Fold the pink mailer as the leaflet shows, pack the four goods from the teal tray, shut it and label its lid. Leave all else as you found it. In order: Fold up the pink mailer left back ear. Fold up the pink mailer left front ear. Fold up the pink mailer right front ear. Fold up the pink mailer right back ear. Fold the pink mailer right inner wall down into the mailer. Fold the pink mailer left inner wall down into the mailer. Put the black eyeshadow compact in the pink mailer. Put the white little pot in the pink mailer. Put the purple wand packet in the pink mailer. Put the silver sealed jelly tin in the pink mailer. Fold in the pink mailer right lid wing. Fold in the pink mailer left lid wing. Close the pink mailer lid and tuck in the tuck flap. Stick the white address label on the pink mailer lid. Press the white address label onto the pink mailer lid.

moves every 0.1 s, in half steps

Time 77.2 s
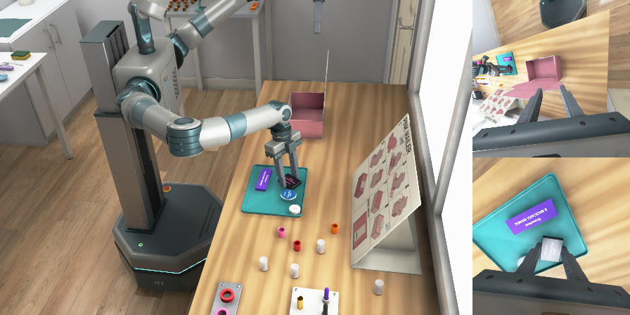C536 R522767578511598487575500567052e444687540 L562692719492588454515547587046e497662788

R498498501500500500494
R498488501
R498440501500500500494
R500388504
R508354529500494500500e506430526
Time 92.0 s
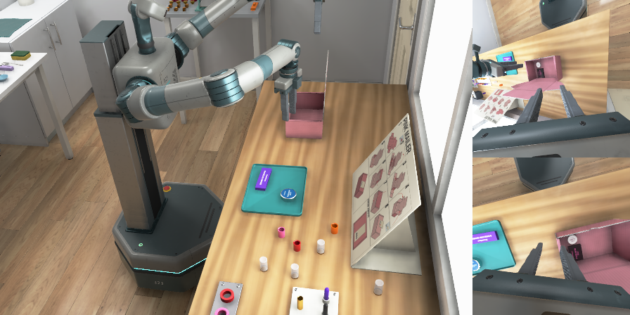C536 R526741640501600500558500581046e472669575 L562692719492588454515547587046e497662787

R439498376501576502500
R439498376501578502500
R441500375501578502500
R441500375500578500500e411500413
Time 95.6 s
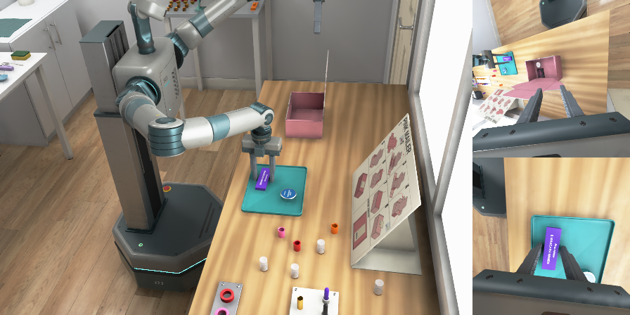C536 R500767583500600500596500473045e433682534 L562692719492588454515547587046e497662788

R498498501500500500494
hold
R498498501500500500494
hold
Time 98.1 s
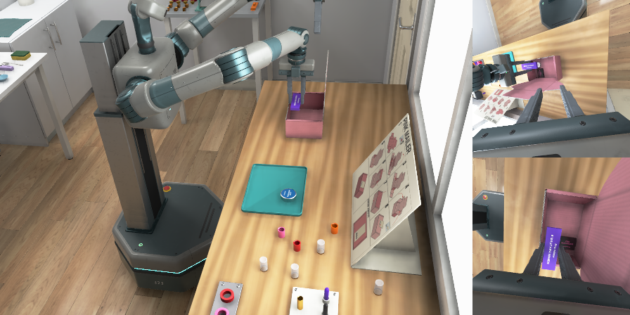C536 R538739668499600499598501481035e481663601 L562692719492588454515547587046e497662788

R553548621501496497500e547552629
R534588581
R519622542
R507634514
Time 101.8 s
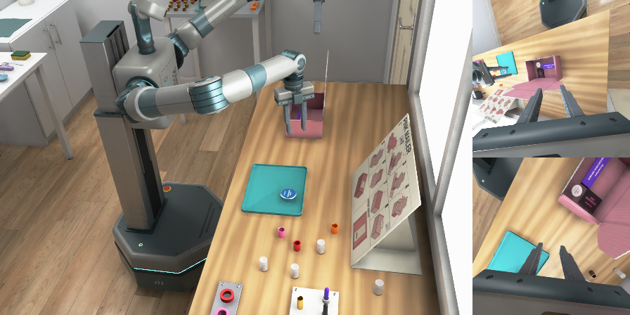C536 R531739612505600497595496530045e461667561 L562692719492588454515547587046e497662788

R471502362490418494500
R471502364490418494500
R471502364491418496500
R471502364489418496500e424536429
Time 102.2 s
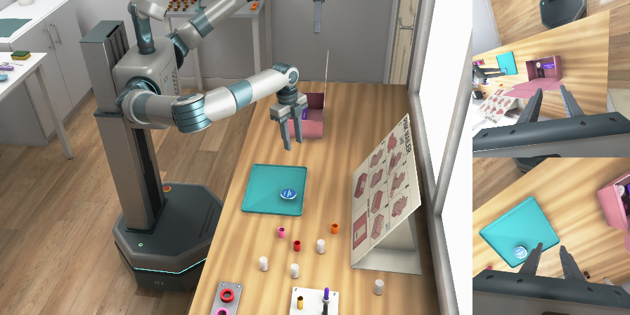C536 R527739591510599496573496569045e448673547 L562692719492588454515547587046e497662788

R471504364488418495500e422536434
R471508364490418494500e419536438
R473532377490426494500
R477574397493438495500
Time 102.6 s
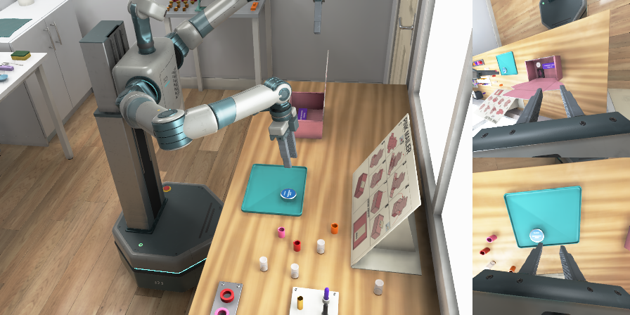C536 R523741570515599496536498593045e435679536 L562692719492588454515547587046e497662788

R484588429494456496500
R491566460
R496532484497488499500
hold
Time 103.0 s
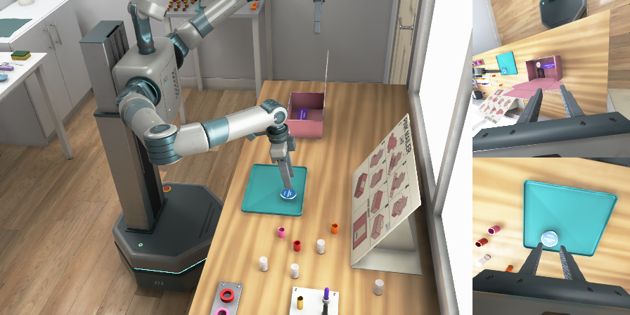C536 R521752560517598497518500598045e430686532 L562692718492588454515547587046e497662788

hold
hold
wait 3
R497498504
R498498505
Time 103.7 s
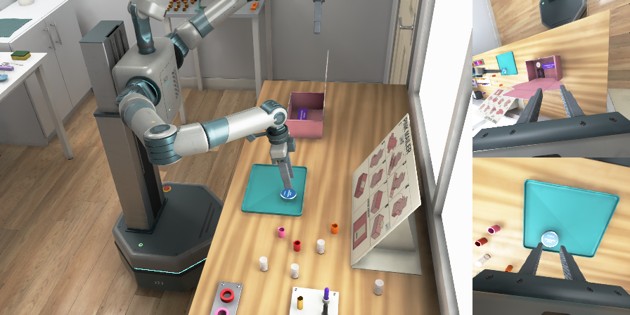C536 R521753560517598497517500598045e430686532 L562692719492588454515547587046e497662788

hold
hold
hold
hold
R494534496500500500522
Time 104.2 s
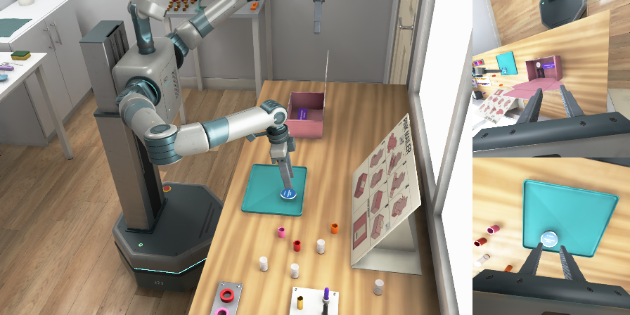C536 R521753561517598497517500598045e430686532 L562692719492588454515547587046e497662788

R491566491
R489584492
R492574493e503526496
R495548498
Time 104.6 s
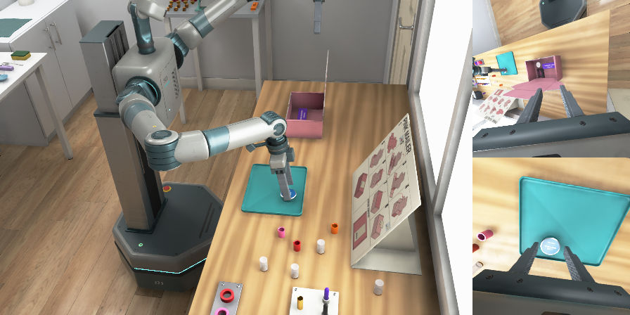C536 R520763560517599497518500598067e429691531 L562692719492588454515547587046e497662788

hold
hold
hold
hold
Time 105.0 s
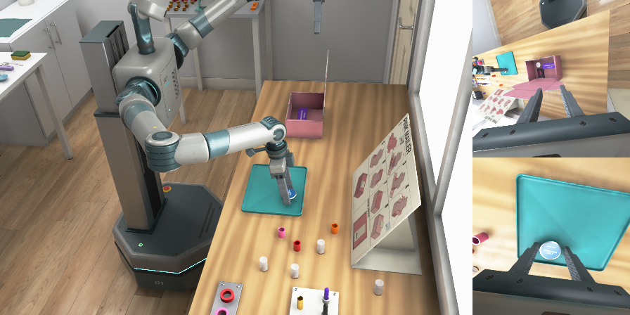C536 R520767560517598497517500598067e429691531 L562692719492588454515547587046e497662787

R498498501500500500494
hold
R498498501500500500494
hold
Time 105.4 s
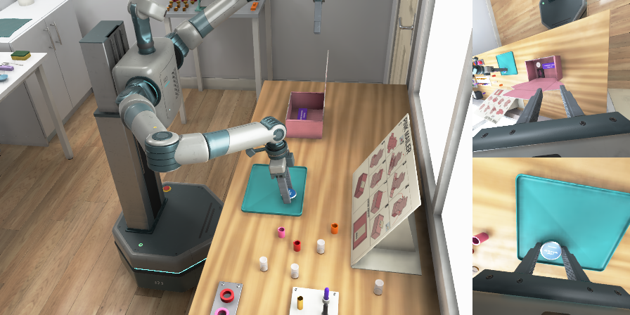C536 R520767560517598497517500598055e429691531 L562692719492588454515547587046e497662787

R498498501500500500494
hold
R498488501500500500494
R498442501
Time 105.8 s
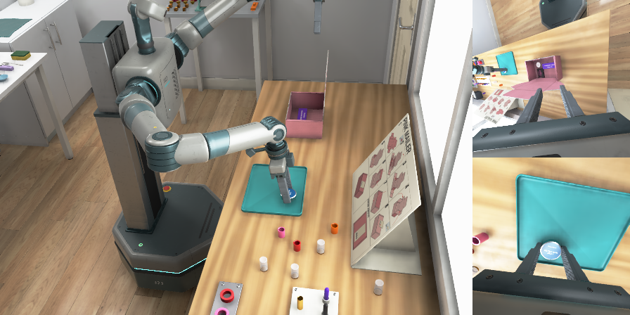C536 R520766559517599497517500598052e429691531 L562692719492588454515547587046e497662787

R501388506500500500494
R508354529
R516352562e538430535
R528386604e563432549
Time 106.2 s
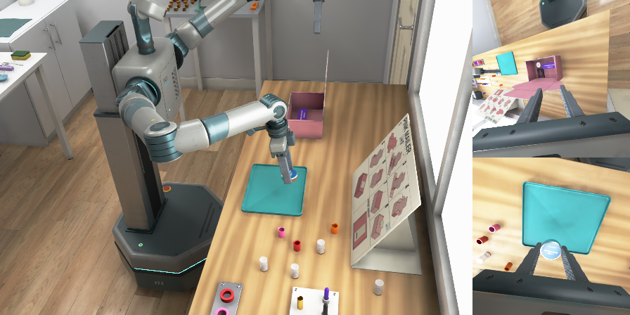C536 R522746564517598497518500598052e430685533 L562692719492588454515547587046e497662787

R539426639e586440564
R547462663e601454575
R549482672e607464583
R551492676e609470591
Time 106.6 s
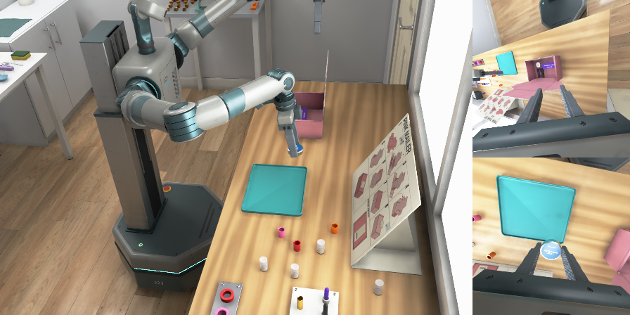C536 R529739589517599496518501598052e444676543 L562692719492588454515547587046e497662787

R549496677e609474600
R549498677e609480608
R549498677e604482617
R549498677e599484625
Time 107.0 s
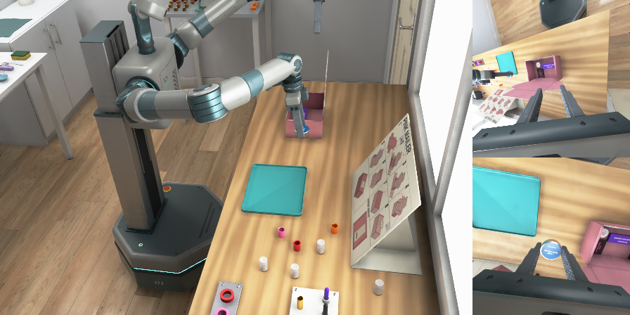C536 R538739617516599497518501598052e461671559 L562692719492588454515547587046e497662788

R549496677
R549496677
R549496677
R549498677
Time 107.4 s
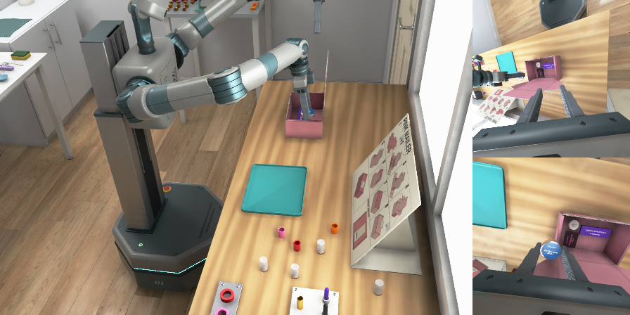C536 R546739644516599497518501598052e475669581 L562692719492588454515547587046e497662788

R549498677e567506663
R548500675
R546506670
R536542637
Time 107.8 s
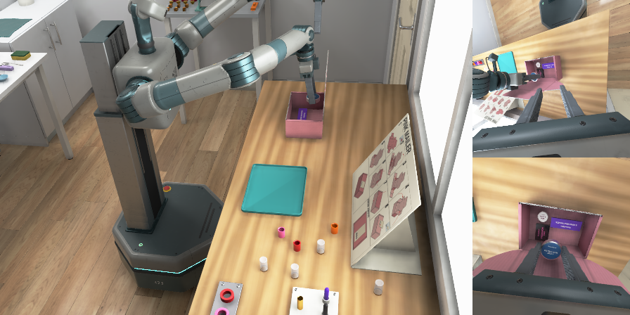C536 R554739672516599496518501598052e485670607 L562692719492588454515547587046e497662788

R526584596
R516622553
R506636521
R501620506
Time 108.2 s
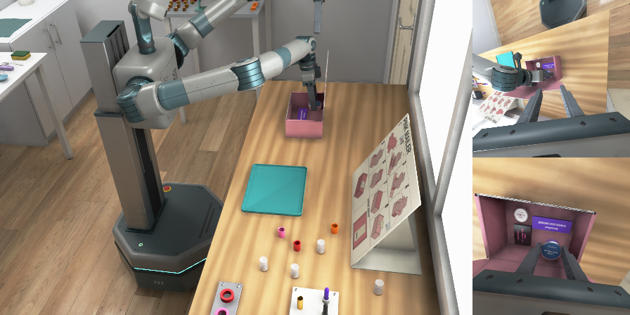C536 R557757681517599497518500598052e490680618 L562692719492588454515547587046e497662787

R498588501
R497550499
hold
hold
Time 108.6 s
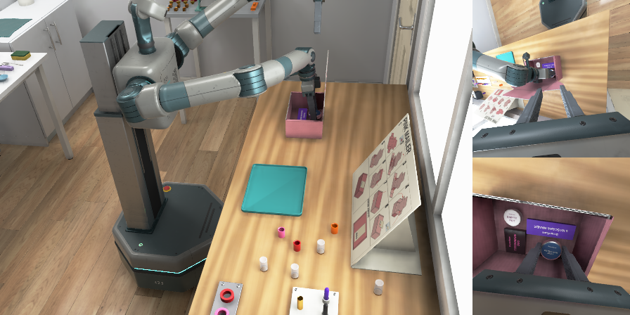C536 R557766681517599497518500598052e492686618 L562692719492588454515547587046e497662788

R496502497
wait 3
R497496499
hold
R496496497
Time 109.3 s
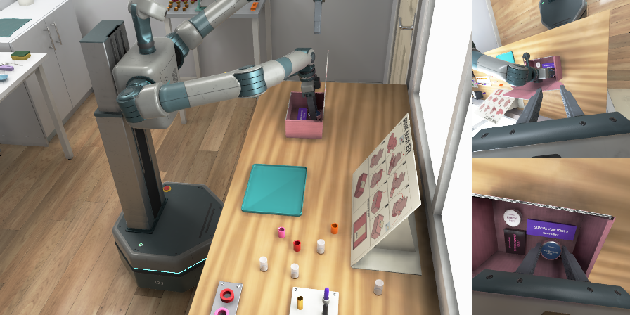C536 R557766681517599497518500598052e492687618 L562692719492588454515547587046e497662787

R496496497
hold
hold
hold
R497496499500500500510
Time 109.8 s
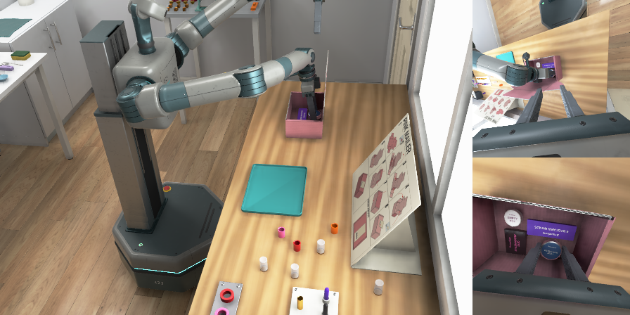C536 R557766681517599497518500598052e492687617 L562692719492588454515547587046e497662787

hold
hold
hold
R496468497e496480506 L497500495498490510500
R498412496 L500502487494474528500
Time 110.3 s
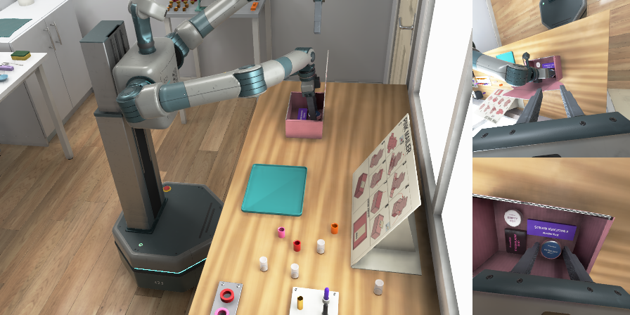C536 R556766681517599497518500598062e492686618 L562692719491588454514547587046e497662787

R492360493 L503506480490460546500
R482332487 L507508474486452556500
R453348465503504501500 L509510473485448559500
R418388432504512503500 L510508470486448561500
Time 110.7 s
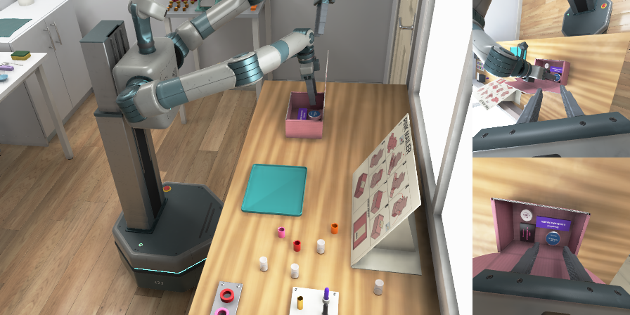C536 R554743679517599497518500598062e488673616 L564694716481581445481552583046e501666782

R402432395510532506500 L508508471486448561500
R408460367520558512500e447470347 L510508470484448562500e529558483
R428476353530582519500e443490343 L511508470484446562500e529572494
R441484348534598523500 L515508472484446562500e525578505
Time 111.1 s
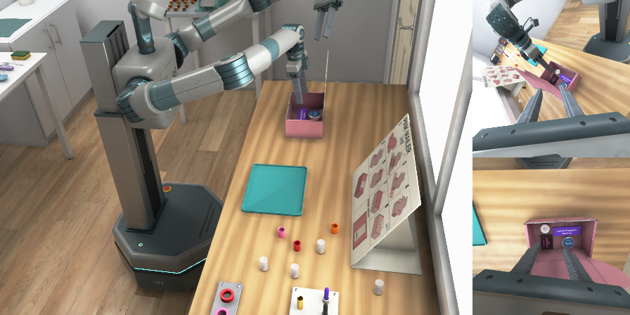C536 R541734662513599502541493591062e480666593 L566695711473568432442545568046e505673780

R450486348536604527500 L516508474484446562500e519580515
R454484348538606526500 L515508472484446562500e514584524
R471482351535606525500 L513508469484446562500e514590527
R499478357529606526500 L515510463484446562500e510596529
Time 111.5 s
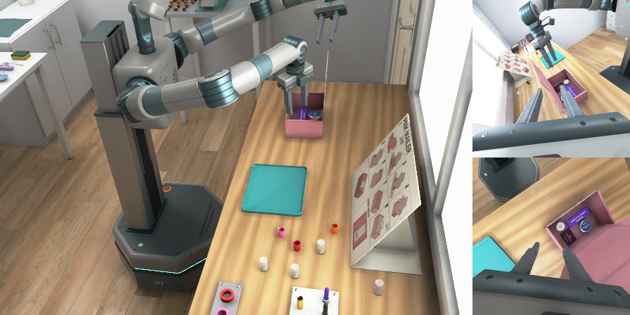C536 R534732638505598517585487552062e467667569 L569697707474553419414525544046e507686784

R540476372521600528500 L512514453484452557500
R581472394512588528500 L509522442487458549500e504580521
R602474428506574526500 L500528430491470536500e504568507
R609478467500562522500 L492532423e509552491
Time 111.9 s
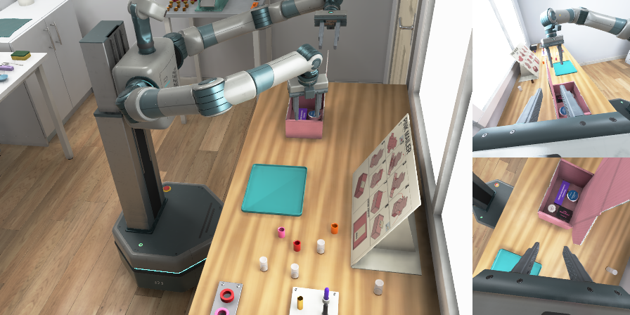C536 R544728620501597525600498503062e466669566 L570700699482541411402500520046e507699789

R595488519499544516500 L486532420e509538482
R572500576497526508500 L483532417e511526474
R543508595 L483526430
R522508574 L485516454
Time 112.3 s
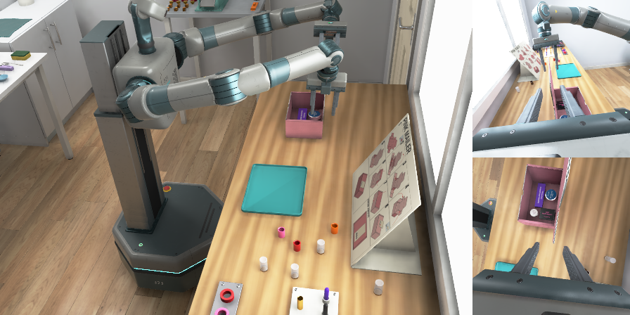C536 R557727627498597525598506483062e477670582 L569706686483540410402497517046e509704787

R508502538499502498500
hold
hold
hold
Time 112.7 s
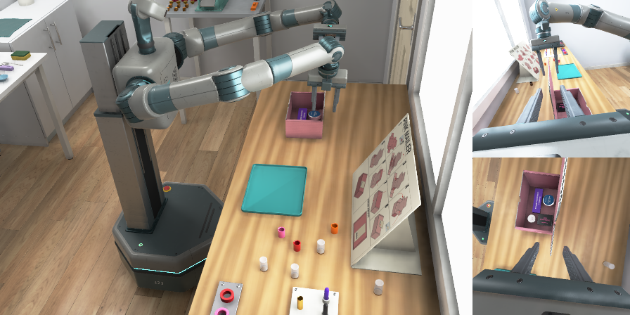C536 R558728631499597525598505482062e478670586 L568707683483540410402497517046e509704786

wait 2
L497498499
R496500500
hold
R497500499
hold
L497498499
hold
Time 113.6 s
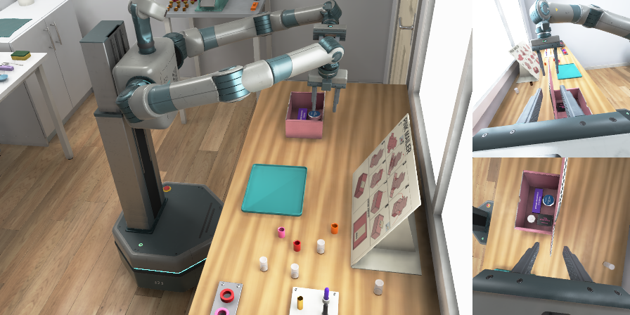C536 R558728631499597525598505482062e478671586 L568707683483540410402497517046e509704786

hold
R497498499500500500460 L497498499500500500460
R497498499500500500460 L499498498500502500460
R496498500500500500460 L499498498500502500464
R496498500500500500476 L497498499498502496500
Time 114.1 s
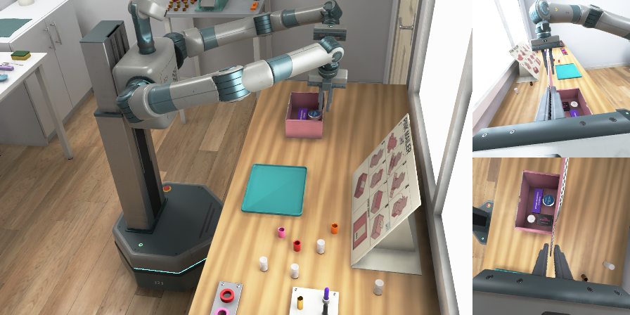C536 R558728632499597525598505482015e479671586 L568707683482540410402497518002e509704785

L493498499495502478500
R497498499 L485498501491502455500
L477502503486500429500
L471506504482500406500e457554587
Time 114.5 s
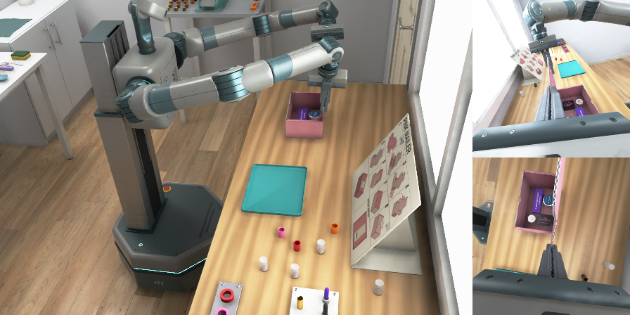C536 R558728631499597524598505482002e478671586 L567707683490539409403516518002e507707791

L469512505479502387500e448572592
L469518505478502377500e444588584
L471524504475502371500e442608572
L475528504476502369500e446620552
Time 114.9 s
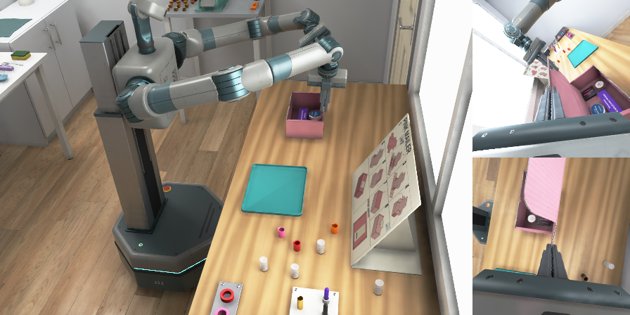C536 R558728631500597524598505482002e478670586 L563709684511527404431572512002e498719805

L479530504478502372500
L485532501478502377500
L491532500480502380500
L495530498481500387500
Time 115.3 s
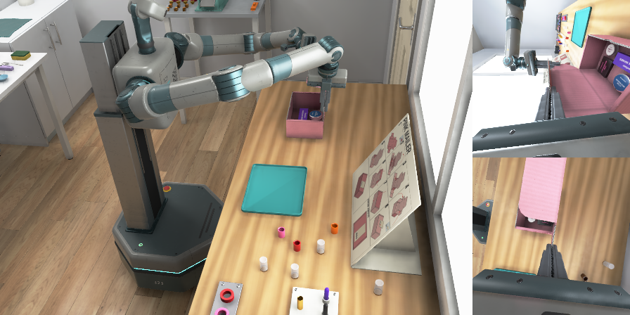C536 R558728631500597524598505482002e478670586 L561714685521503402492600502002e491740808

L497522499483500414500
L499514498
L499506498494500476500
hold
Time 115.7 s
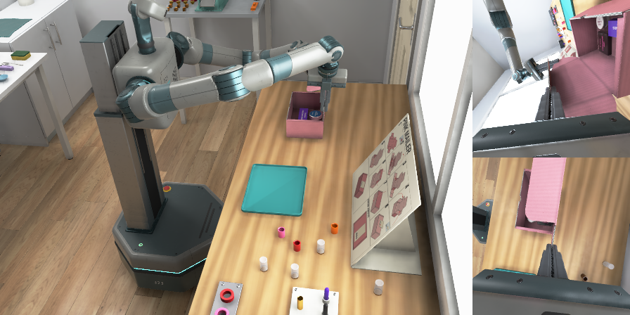C536 R558728632500597523598505482002e478670586 L561717685520489403528596495002e487757801

hold
hold
L494492501505500522540
L492486511508500543540
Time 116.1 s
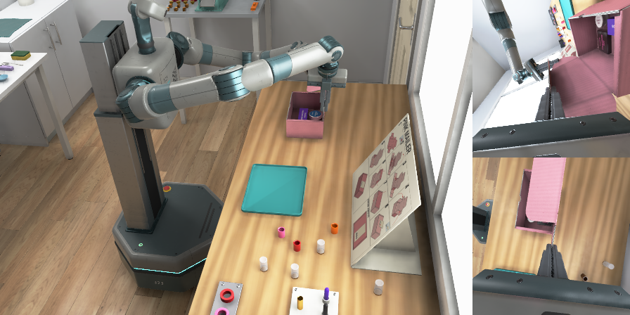C536 R558728632500597523598505482002e479670586 L561717685520489403528596495013e487757801

L485482541511500553540e495412570
L479482578510502546514e475422580
L475488609511504526500e459446579
L475494623513512504500e458466564
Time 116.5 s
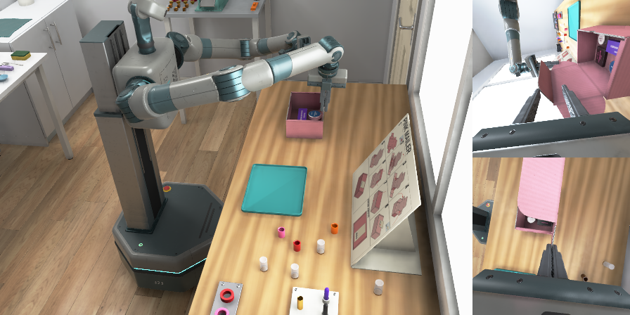C536 R558728632499597524598505482002e479670586 L558715694521500402503600500056e485745813

L485502608525530478500e494466523
L498506584536548457500
L510506560548562440500
L518510545555572432500
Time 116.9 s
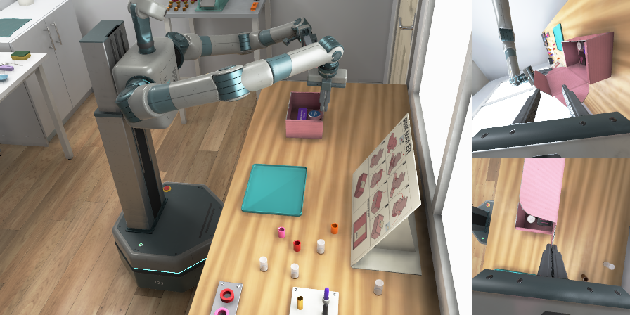C536 R558728632499597524598505482002e479671586 L558716710503514401521597514056e487739814

L523512537558576428500
L526514534560576427500
L531514534561576426500e595354373
L533514535563576425500e579348377
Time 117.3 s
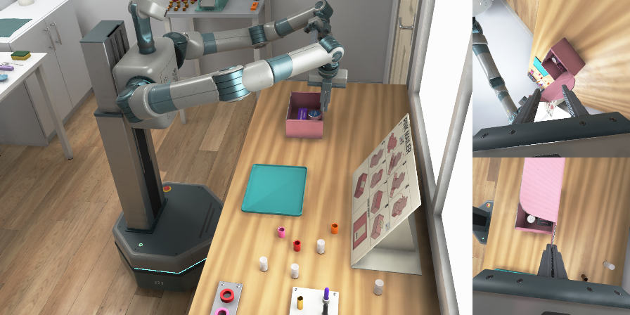C536 R558728632499597524598505482002e479671586 L563719716478547415563574524056e503722796

L537512537563578425500e559340382
L542510539563578425500e535346397
L547508539563576425500e523362412
L549506535563576425500e507382434
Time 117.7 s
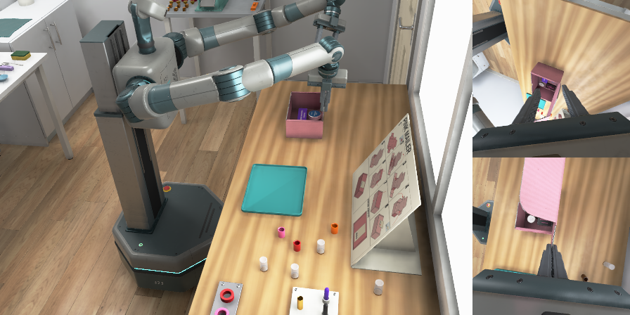C536 R558728632499597524598505482002e479670586 L569722721474580446593536509056e510699781

L539510502554566434500e506420445
L522518460544552449500e507454452
L503526413526532467500e514486448
L488530387513516482500e515504445
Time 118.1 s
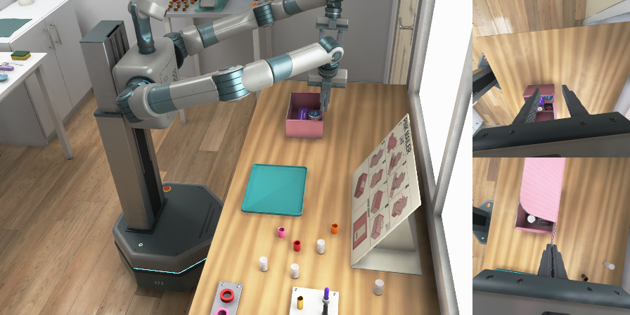C536 R558728632499597524598505482002e478670586 L574725718489596475599507484056e511689774

L483524401
L486514437
hold
L495500491500500500500
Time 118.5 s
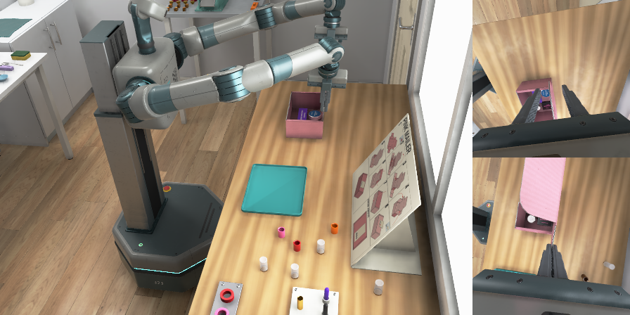C536 R558728631499597524598505482002e479671586 L572728706492597477598504482056e513690769

hold
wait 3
L496496500
hold
hold
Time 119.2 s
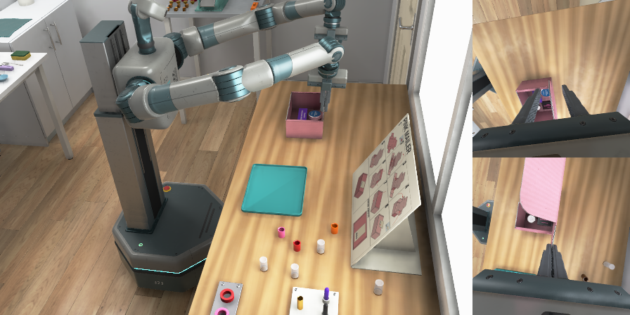C536 R558728632499597524598505482002e479670586 L572728706492597477598504482056e513690769

hold
R496498500 L495498498500500500460
R496498500501502497500 L493498499500500500460
L493498499500500500460
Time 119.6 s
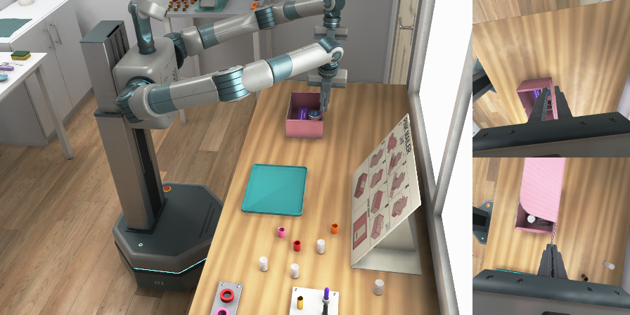C536 R558728632500597524598505482002e478670586 L572728706492597477598504482009e513690769

R494498501501504497500 L494498501500498500481
R489498501500516500500 L489498501500486500500
R482498505500534500500 L483498502502468499500
R473498509498558501500 L470496499502442499500
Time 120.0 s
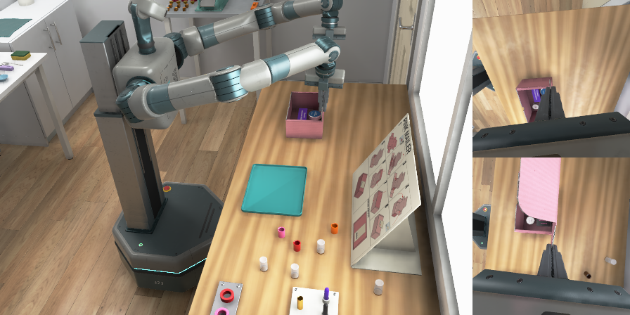C536 R557728632503597523596504472002e477669583 L571728706494597477600504491002e512690772

R465496515497580499500 L461496498504420498500e483496556
R458498523497596495500 L453496490502404495500e476478564
R455498530496604493500 L446498487501396493500e473470561
R456500538497610490500e457414513 L444500479500392491500e477468543
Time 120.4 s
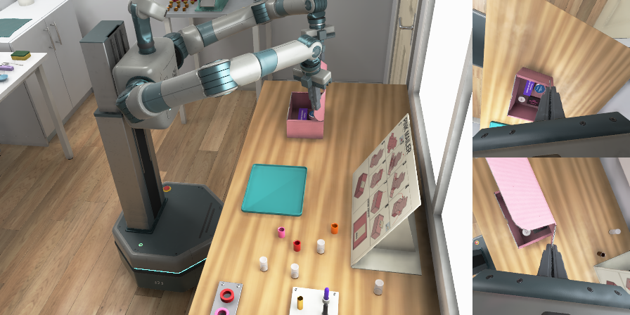C536 R551728635516597517570501428002e469661577 L564727705509597479591500541002e508688782

R459500543498612492500e468412543 L448500473498388492500e487470518
R468502548500612491500e476412568 L453502465496388493500e496470496
R473504549502610490500e484416587 L459504463494390492500
R479506547503602485500e491432588 L462506461491398487500
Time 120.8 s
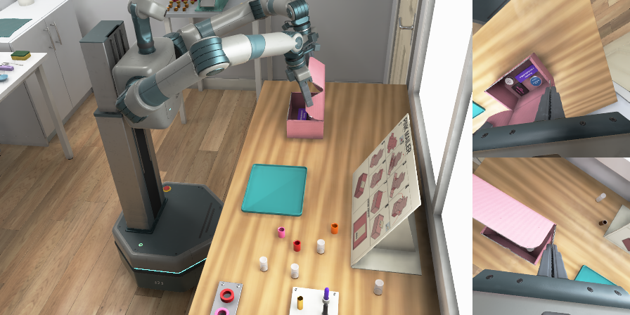C536 R546729642528596503516499401002e464646585 L557728700525596487551498586002e506683785

R481508543503592479500e495450579 L465508462488408481500
R480514535503574470500e496466558 L466514468486426471500
R476522528502556459500e498478537 L466520477484444463500e504514498
R471528519497536450500e499492516 L467528488483466453500e502532517
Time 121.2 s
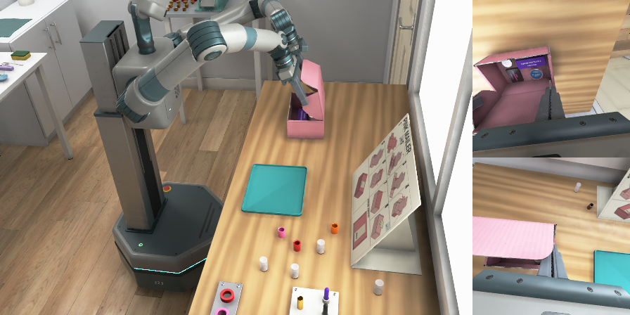C536 R543731648543590490476501403002e462638595 L552731696544590494514500599002e507681782

R467534515494518445500e511508504 L467534497484482447500
R469536509490502445500e518516504 L469538505488498446500
R472536503488492450500e524522508 L473536509493508447500
R479528497485482461500e525530496 L479530511501518457500
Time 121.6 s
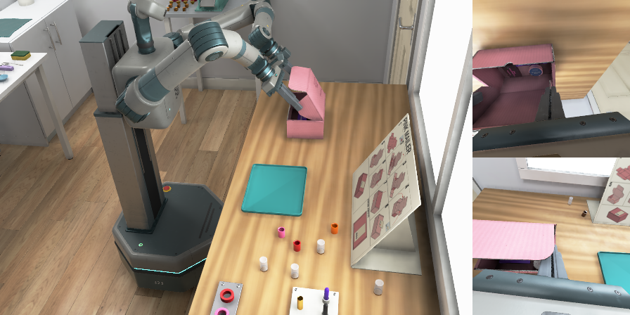C536 R539737649568572485476503403002e463639596 L548737696568572489513503599002e506687787

R485520492481478476500e520536478 L487520513507524470500
R490508494485482488500e514532475 L491510509509520482500
R496502496491488496500e509520482
R496500497
